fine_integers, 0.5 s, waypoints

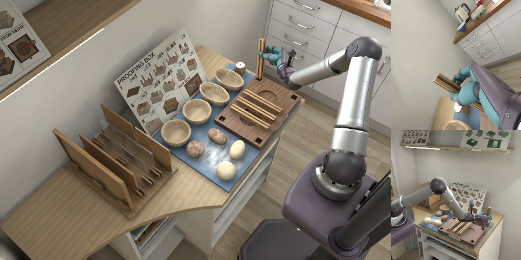R 612 -397 182, 98 9 -18, 5 -98 -19, 19, tips 15 30 124, 24 64 125, 7 64 125, -10 42 56, -22 42 51. Base. Camera 37 675 1283, 39 -42 -82, -74 -67 -1
61233,-39740,18172,-22863,1146,-18809,1880,1499,3002,12421,2384,6383,12514,656,6380,12484,-1048,4229,5593,-2200,4173,5061,0,0,0

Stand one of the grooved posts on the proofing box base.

60993,-39745,17329,-22437,614,-18725,410,1678,4509,11981,2269,5619,12305,616,5697,12206,-1069,4251,5568,-2160,4171,5054,-9,-15,0
